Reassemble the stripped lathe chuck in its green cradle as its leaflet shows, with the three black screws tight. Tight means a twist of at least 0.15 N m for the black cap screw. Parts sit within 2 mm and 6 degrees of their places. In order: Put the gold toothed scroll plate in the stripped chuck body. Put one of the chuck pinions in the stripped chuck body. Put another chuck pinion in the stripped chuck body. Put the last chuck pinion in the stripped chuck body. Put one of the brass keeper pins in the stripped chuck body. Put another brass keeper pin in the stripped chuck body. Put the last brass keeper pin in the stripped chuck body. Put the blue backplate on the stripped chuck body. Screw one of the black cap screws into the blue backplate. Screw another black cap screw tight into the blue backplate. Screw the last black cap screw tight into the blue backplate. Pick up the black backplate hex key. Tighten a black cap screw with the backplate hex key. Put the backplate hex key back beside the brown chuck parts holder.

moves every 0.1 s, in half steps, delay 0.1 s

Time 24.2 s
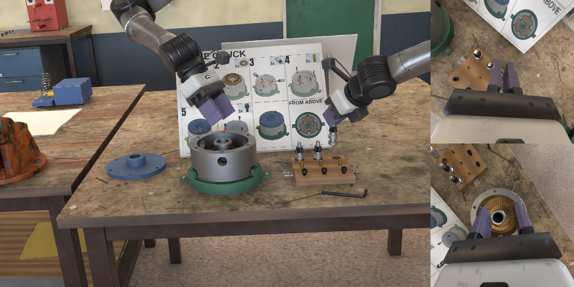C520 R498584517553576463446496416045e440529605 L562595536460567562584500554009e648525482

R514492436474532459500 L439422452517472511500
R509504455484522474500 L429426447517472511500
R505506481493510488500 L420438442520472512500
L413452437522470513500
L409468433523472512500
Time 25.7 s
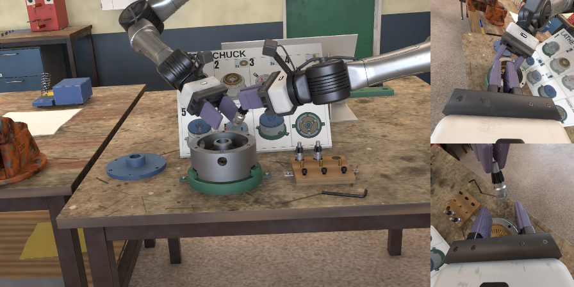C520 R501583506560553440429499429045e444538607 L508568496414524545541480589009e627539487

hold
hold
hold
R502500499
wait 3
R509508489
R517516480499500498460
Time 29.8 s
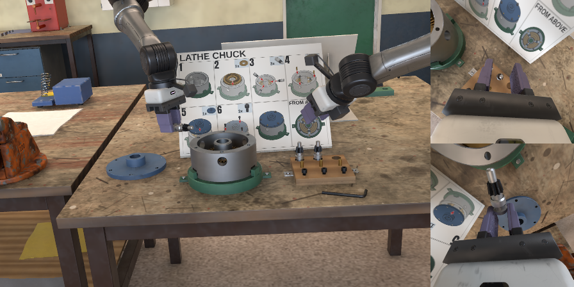C520 R464602547506600495445499417021e434521619 L553595539462566565587501550036e640527481

R520536486508498509500 L504534502495512497500
R533514480 L500514500
R536504478
R530500483
R522498486
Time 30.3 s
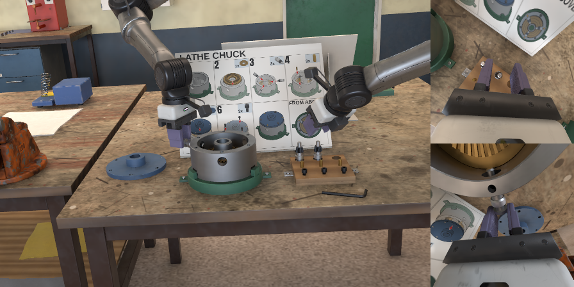C520 R470609543500600500446500416021e438527609 L554602539468569565590501543036e636531482

R520498486
R518500487
R519500489
R515500493
hold
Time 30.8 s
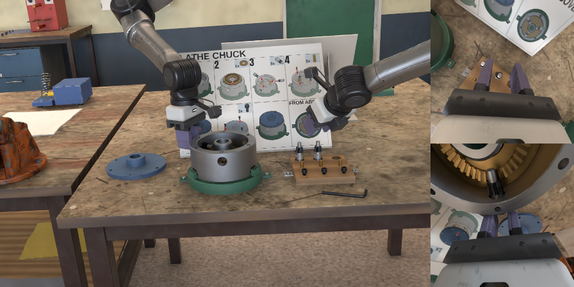C520 R475609539500600500446500416021e439529605 L554602539468569565590501543036e636531482

hold
R500498500
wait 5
R500498500500500500510
R500498500500500500506
hold
hold
hold
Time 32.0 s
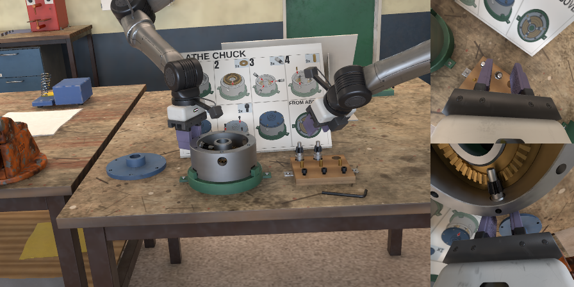C520 R476609539500600500446500416027e440529604 L554602539468569565590501543036e636531482

hold
R495500504 L500508500
R485500510 L500522500
R483500511 L500532500500500500464
L500534500
L502524499
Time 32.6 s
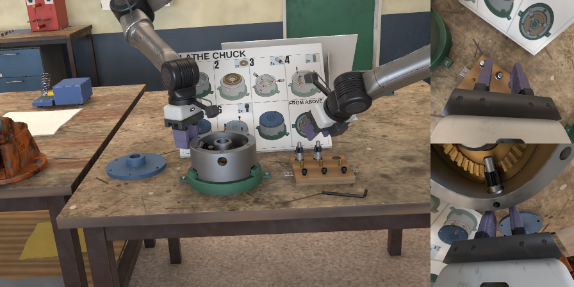C520 R473609541500600500446500416027e439528606 L554606539468569565590501543036e635533483

L502512499
hold
hold
R500500500500500500486
hold
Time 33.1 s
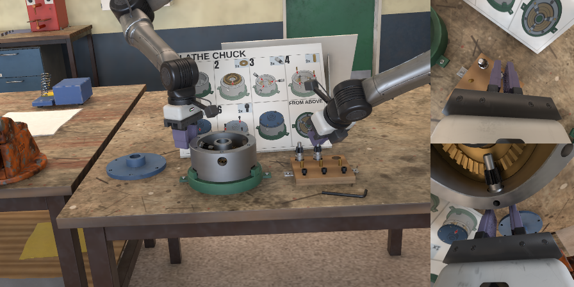C520 R473609541500600500446500416027e439528606 L554609539468569565590501543009e635535484

hold
hold
hold
hold
R502500499
R506500495
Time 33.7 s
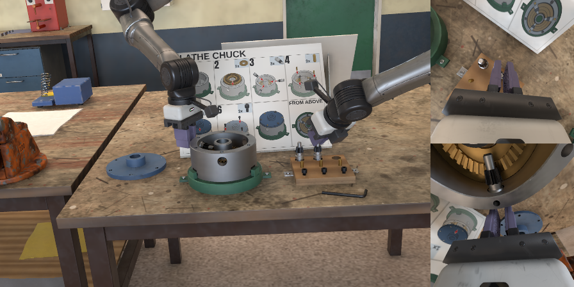C520 R473609541500600500446500416013e439528606 L554609539468569565590501543009e635535484

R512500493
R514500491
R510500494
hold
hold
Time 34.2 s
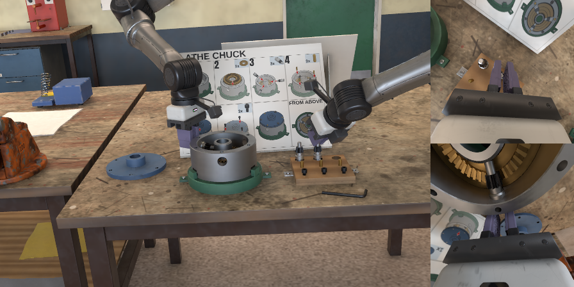C520 R475609539500600501446500416012e440529605 L554609539469569565590500543009e635535484

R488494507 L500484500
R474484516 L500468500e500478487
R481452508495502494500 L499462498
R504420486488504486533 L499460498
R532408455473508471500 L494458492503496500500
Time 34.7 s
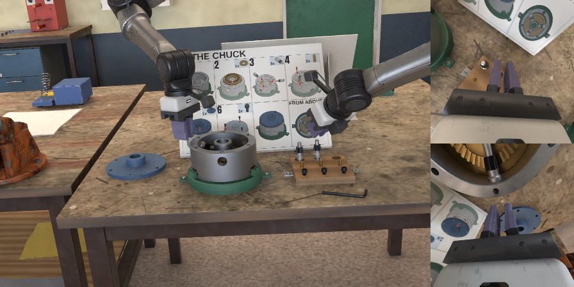C520 R473601541503600497445500416013e437526609 L554603539468569565590501543008e635531482

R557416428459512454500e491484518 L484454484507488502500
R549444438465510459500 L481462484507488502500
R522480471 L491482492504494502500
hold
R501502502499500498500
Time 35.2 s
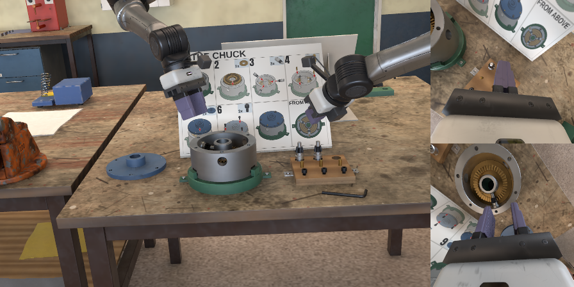C520 R482586529528592473439496421038e435522612 L551594536463566565587500550000e637527481

hold
hold
L511510509497488497536
R500500500 L518522519495476497500
L514532514496474498500
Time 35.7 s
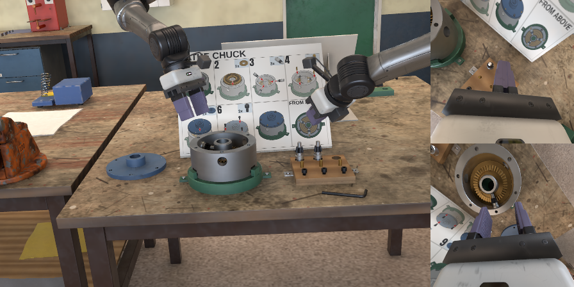C520 R482586529528592473439495421046e435522613 L553596538460568562584500555000e638527481

L504538505497478497500
L498524501
L500508500
hold
hold
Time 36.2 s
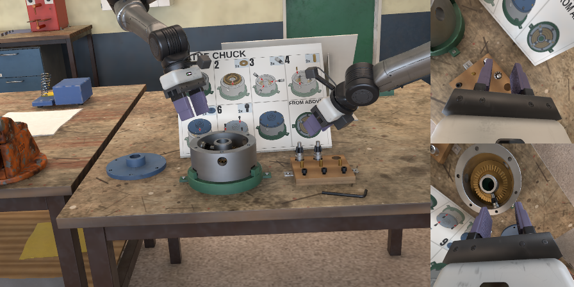C520 R482586529528592473439496421046e435522613 L554602539453569555576500565036e640530483

L499514498500498500500
L499530498500498500464
L500534500
L500532500
L500520500e490504501
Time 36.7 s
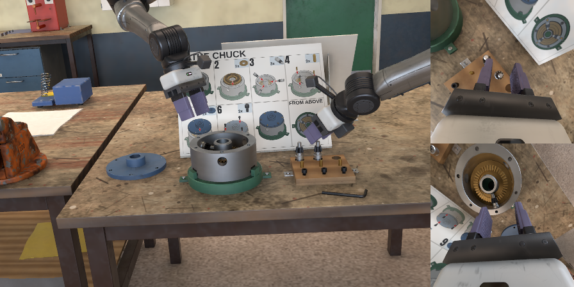C520 R482586529528592473439496421046e435522613 L554608539453569555576500565036e639533484

Le493498498
hold
hold
hold
hold
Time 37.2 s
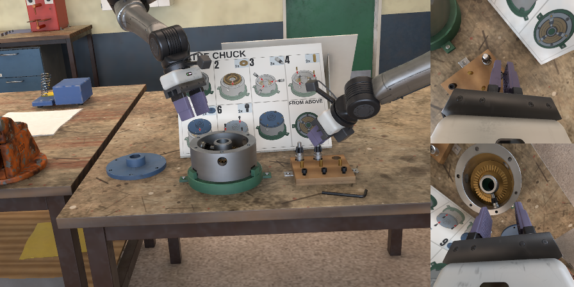C520 R482586529528592473439496421046e435522613 L554609539453569555576500565009e638534484

R511492485494502492500 L502484499
R524482469485504482500 L502470499
R541478447477508470500 L499462498
R555480432468510459500 L499460498
R560490428465510456500 L494458492502494499500
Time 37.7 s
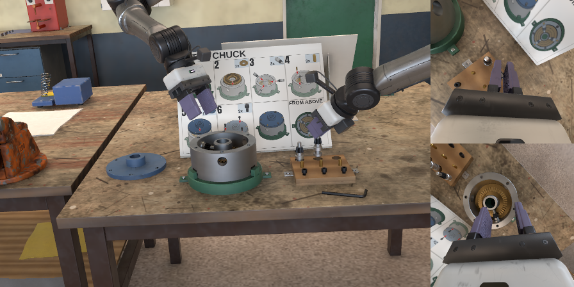C520 R489582520542581460435496424046e436525612 L554603539453569555576500565009e640531483

R558500433467508457500 L486454486506484500500
R544504447474506467500 L468438472511468501500
R527504464483504477500 L455424456514454501500
R513502481490504488500 L442420447517446501500
L434424438521442503500
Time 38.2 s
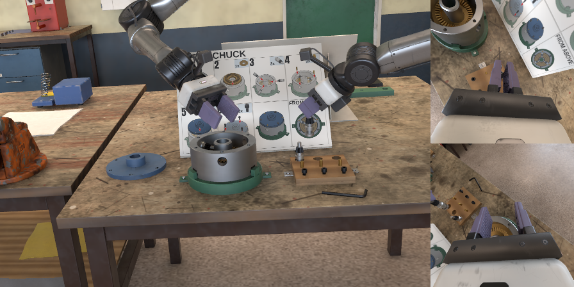C520 R500582506560554441430500429046e444537607 L546586531439565545554493584009e645528483

R500500500500500500500 L424436428526440507500e502528514
L419452419529440510500e486538517
L415466415529444512500
L414478413530446514500
L418486418529450512500
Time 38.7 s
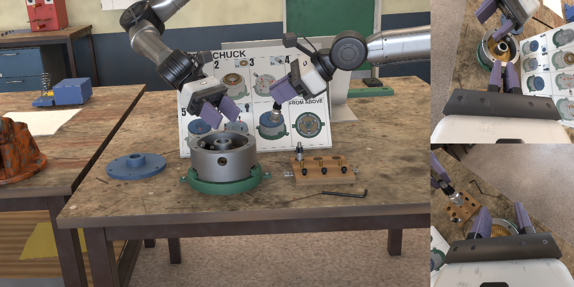C520 R501582505560553440429500429046e445538607 L524572509417551520506471596009e644536487

R498500501 L427488426526454512500e452560536
L444490443519464510500
L462494461512476505500
L482500481507488502500
L495502494
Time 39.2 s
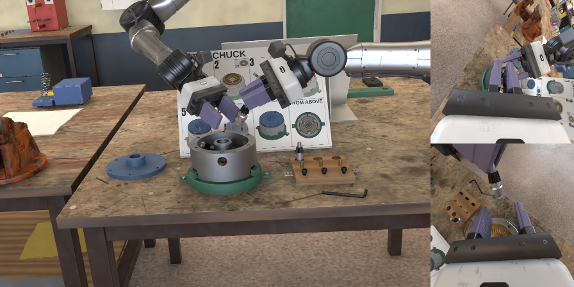C520 R500582506560553440430500429046e445538607 L509569494409542500478453586009e633550495

hold
hold
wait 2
R500502500
hold
hold
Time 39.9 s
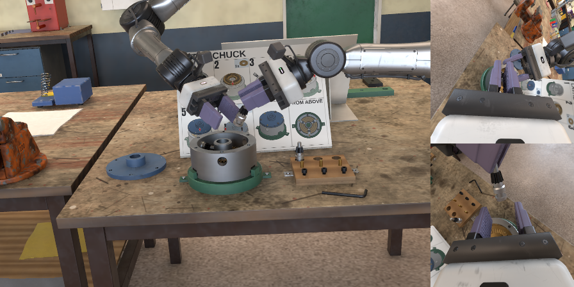C520 R500583506560553440430500429046e445538607 L508569493409542500478453585009e632550495

hold
R508506494
R514510488
R518512485
R516512484500500500460
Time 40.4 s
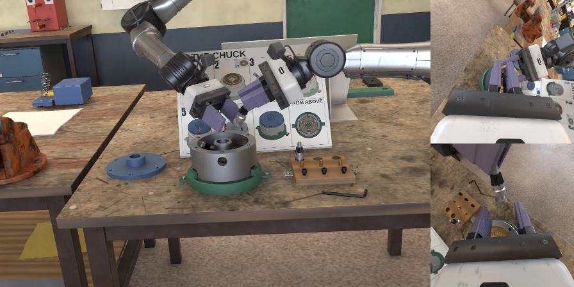C520 R503584504560553440430500429046e446539606 L508569493409542500478453585009e632550495

R514512483499500498460
R512512487499500498460
R509506492502500499460
R503502497501500502465
hold
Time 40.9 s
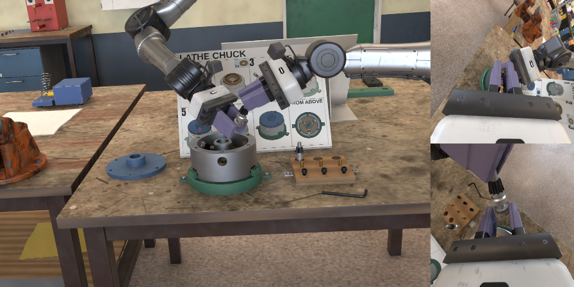C520 R506587500561552440430501429022e449542602 L509569494409542500478453585009e632550495

R500500500500500500500
hold
hold
L498500501498500501510
L500500500500500500508
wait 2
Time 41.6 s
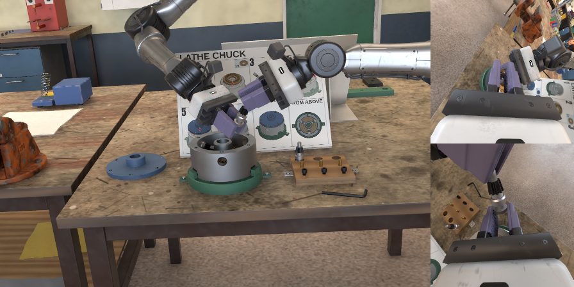C520 R506587501561553440430501429020e449542602 L508569494409542500478453585016e632550495

L503498500498500501517
L514486501
R500500500500498503500 L532480507499502498500
R498502494497490518500 L550494531492514496500
R495506491494478536500 L559514560484528493500
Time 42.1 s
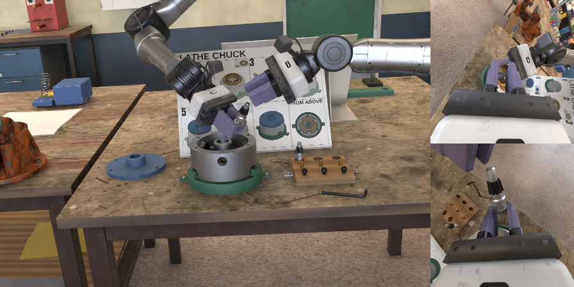C520 R506587500560554441431498428020e449542601 L513566495409542501480455587019e636549495

R493508488493468553500 L558534582477540491500e543462480
R490508482492460565500 L557548593473546489500e529460476
R488508479494456568500e500454435 L558554597470548489500e517466480
R487508482497454568500 L557556599470550489500
R486508483499452567500 L557560599471550488500
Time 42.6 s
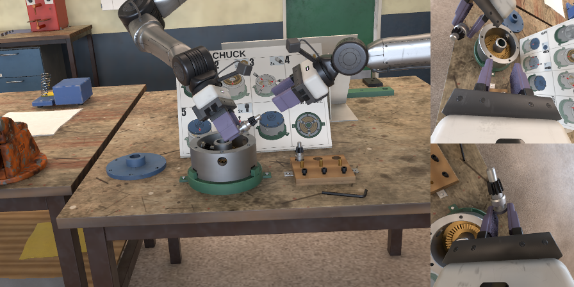C520 R503590496541580455471465411020e447533589 L530577519419553523513478597036e646541491

R486508483500450565500 L555564593471550488500
R487506482503448563500 L545574575474552491500e469488482
R486504480507448562500 L531580552478548492500e454484476
R485504479513446559500 L516568526483536496500
R487504482519444554500 L506550508490526498500
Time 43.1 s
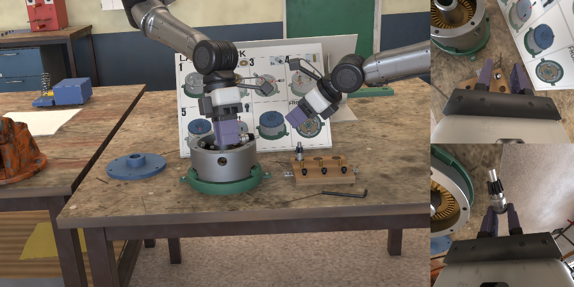C520 R499592491504595470539471413020e452522570 L541597538438567541554498584036e641538487

R489504483525444552500 L503526500
R487506485530444551500
R488512486534444550500 L501502502
R490520488536444548500
R491536489539446546500 L500500500
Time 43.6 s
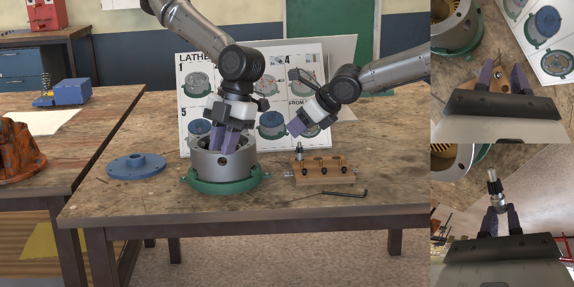C520 R495594487468594489582522447020e466513552 L542602539442569544560500580036e636536485

R493552495543450542500
R498560507541460533500
R500556518535470523500
R498536535520484512500
R500514544
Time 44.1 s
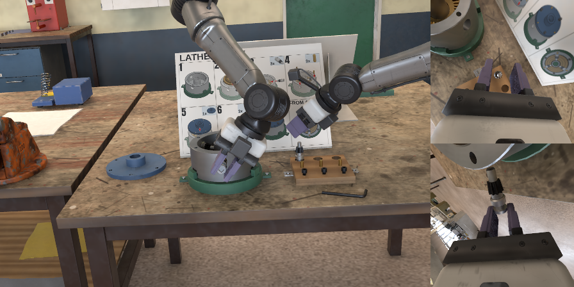C520 R494608488441581502581559495020e486520543 L542602539442569544560500580036e636536485

R499502543
R501500536502500499500
R502500527
R501500523
R499500524
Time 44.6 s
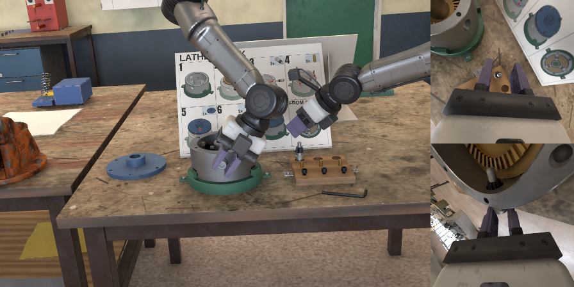C520 R494608498441581502581559497020e481519545 L542602539442569544560500580036e636536485

R500500521
R499500511
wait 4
L498500501
hold
hold
R498500501
hold
L498500501
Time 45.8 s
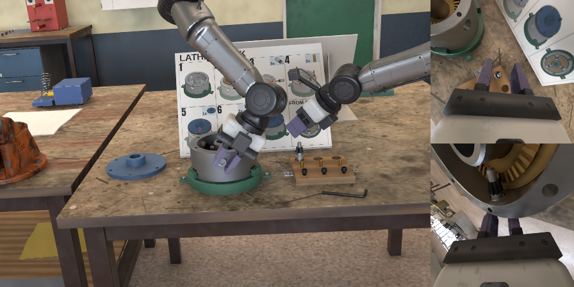C520 R494608501441581503581559497020e479519546 L542602539442569544560500580036e635536485

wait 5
R498500501500500500510
R498500501500500500506
hold
hold
R500500500
hold
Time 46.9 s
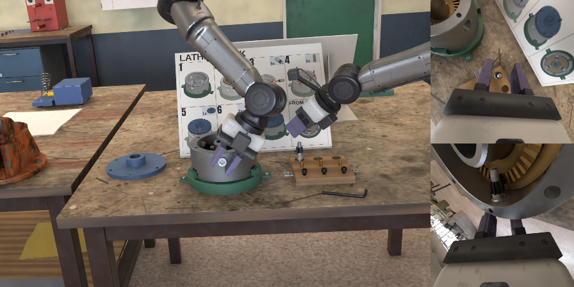C520 R494608501441581503581559497026e478519546 L542602539442569544560500580036e635536485

R500500497 L500504500
R499500490 L500516500
R500500484 L498528501500502500464
R501500489 L500534500
L500530500
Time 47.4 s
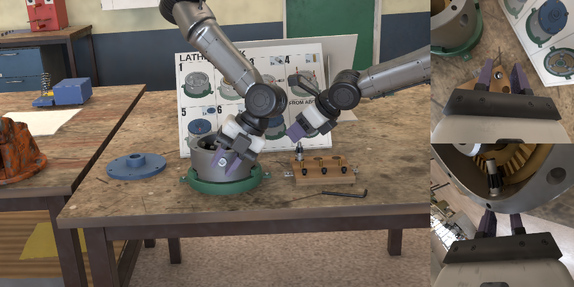C520 R494608499441581503581559496026e480519546 L542606539443569544561500579036e634537486

L501518502
hold
hold
R500500500500500500486
hold
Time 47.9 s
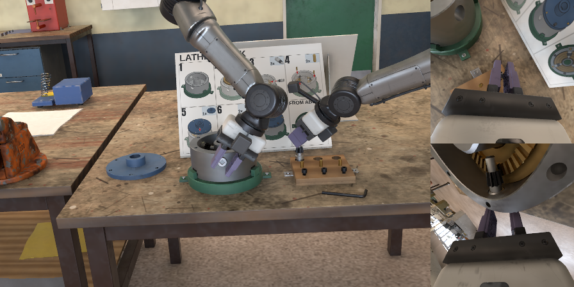C520 R494608499441581503581559497026e480519545 L542609539443569544561500579009e633539487

hold
hold
hold
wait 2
R500500506
R499500511
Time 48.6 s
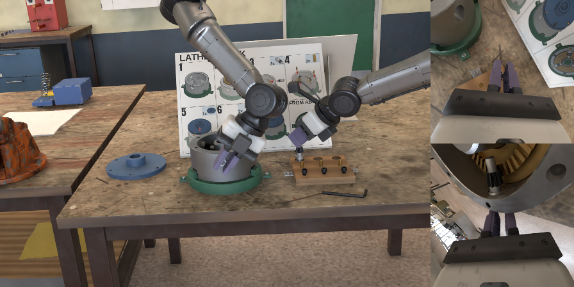C520 R494608499441581503581559497012e480519545 L542609539443569544561500579009e633539487

R500500513
R500500513
hold
hold
R499498490 L498486501
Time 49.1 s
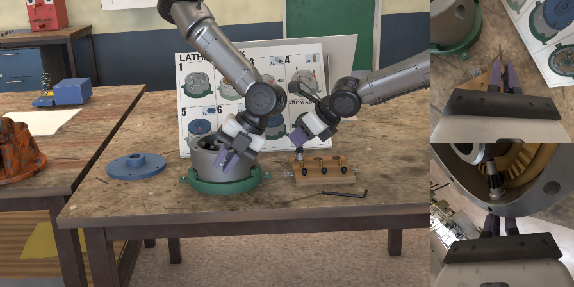C520 R494608500441581502581559496013e478519546 L542609539443569544561500579009e633539487

R498490476 L498470501
R501462476499498498500 L502462499
R501436486492492494533 L500462497500498500500
R500434500478480480500 L493460495503494500500e510488494
R505442512462466464500 L488456489507488499500e509486492
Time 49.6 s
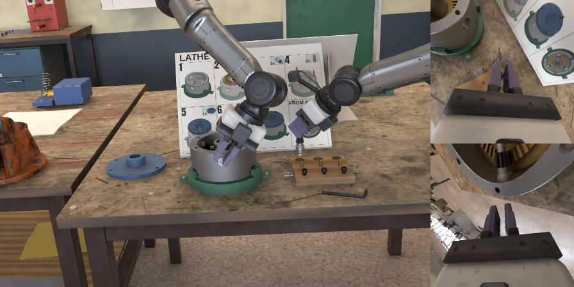C520 R494600496443582498582557497012e476513545 L542602539443569544561500580009e636537486

R507450518454460455500 L475442474512476498500e515490496
R513456518453458453500 L465428459516464497500
R515458518451456455500 L459422445521456498500
R517462520451456455500e415524619 L453422438524454498500
R515474521459464461500e435550618 L453442441523460499500
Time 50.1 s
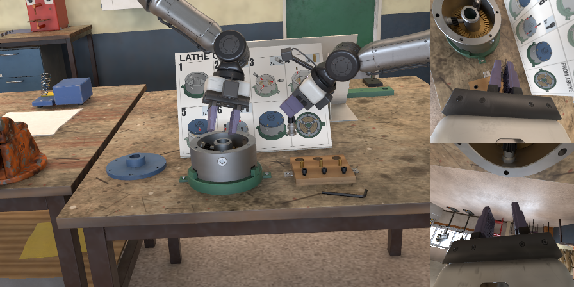C520 R497586500486585449596524514040e449503566 L535585530433565536537488592009e640535485

R515488518469472469500e459578613 L456464445518468500500
R517494517470474473500e480604619 L462474448518470500500
R514498517469476476500e496606616 L454476436520466502500
R511504519472478476500e509590597 L440480420525460502500
R507506515479486484500e510558565 L434482412527458504500
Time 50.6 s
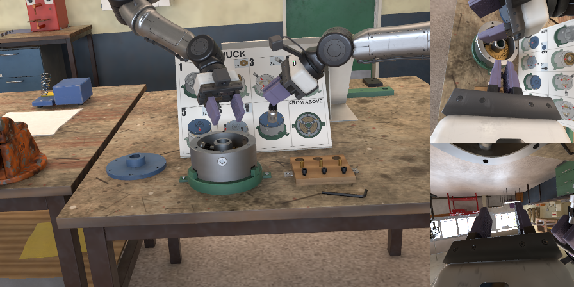C520 R502582505527563427593503537045e439524597 L522573513423560524505469595009e637536486

R502504506489494493500e506526529 L436484415525460505500
L450490432521468503500
L464492452514478501500
R500502500 L480496473508486501500
hold
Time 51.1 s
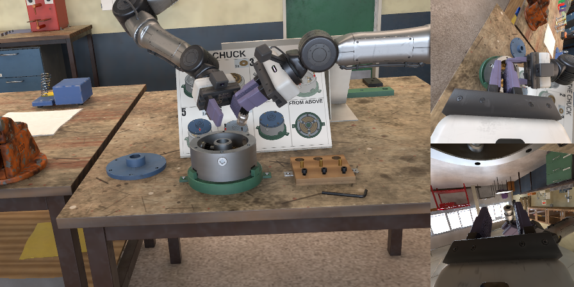C520 R503582507536553423590500543045e441531605 L507570494417554510477449583009e627540487

hold
hold
R500500497
R505508488
R512514480500500500460e518526487
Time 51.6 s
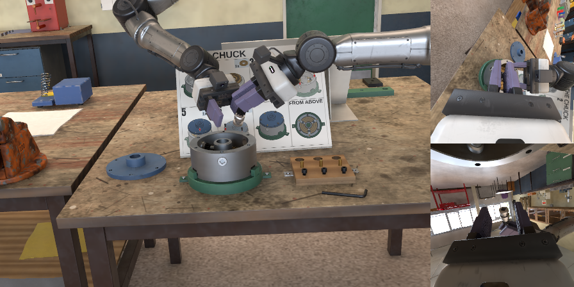C520 R503583507536553423590500543045e441531605 L506570492416554509475447581009e626541487

R515518474500502500460e524534488
R513516476502502499460e521528488
R506508485
hold
R498502501500500500463
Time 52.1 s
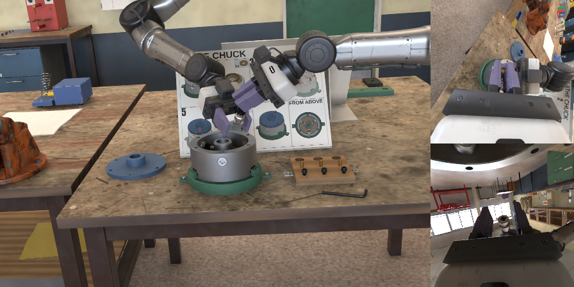C520 R506586501536553423591500542037e445537601 L506570492416554509475447581009e626541487

hold
hold
R500500500
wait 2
L502500499500500500510
L500500497500500500508
hold
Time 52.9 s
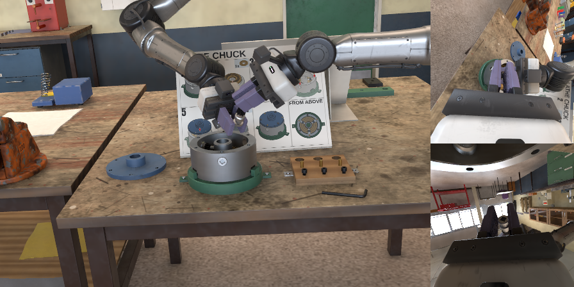C520 R506586501536553423591500542020e446538602 L506570492416554509475447581009e626541487

L500498500
hold
hold
L507494499500500500519
L519480497
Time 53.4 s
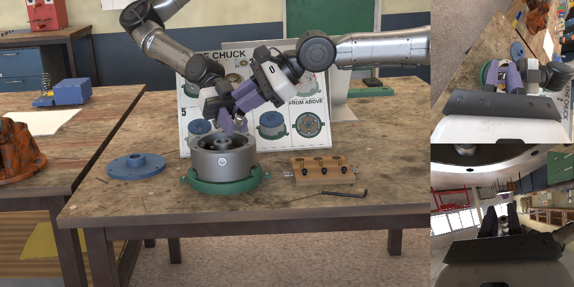C520 R506587501536554424591500542020e445538602 L506570492416554509475447581017e626541487

R506500508507506499500 L542480504496506501500e541476486
R517506523524518498500 L567496514490516501500
R529510541544530497500 L586518527483528501500
R535512554559540495500 L592540538477536501500
R539512562564546496500 L593554542476540502500
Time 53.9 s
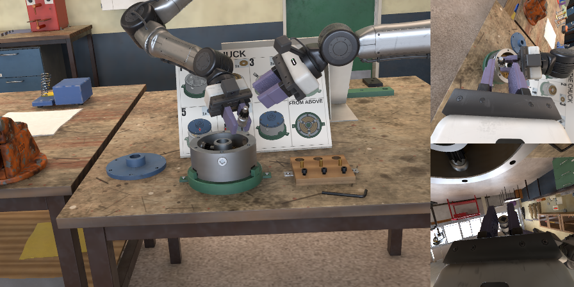C520 R509588506528566430595491529020e447539601 L520568495417554515485454587033e639535485

R543512566564550498500 L593556545476542502500
R544512568562552502500 L594558544474542501500
R542512569562554508500 L594558544474542501500
R542510569560556512500 L594558546474542501500
R542506569557558518500e559522443 L594556544474542501500
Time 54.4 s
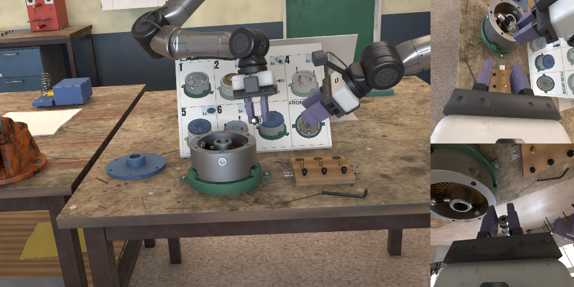C520 R520591524503596473596489475020e456546590 L546583507425559532522477595036e657528487

R541508567553558523500e550498429 L592556540476540502500
R537514563550558528500e542480420 L583552537477538501500
R531530555548558533500e545476420 L568542531480532501500
R523550543547554537500e549478428 L548528523487522500500
R511560525537546534500e547480437 L530518514493512501500
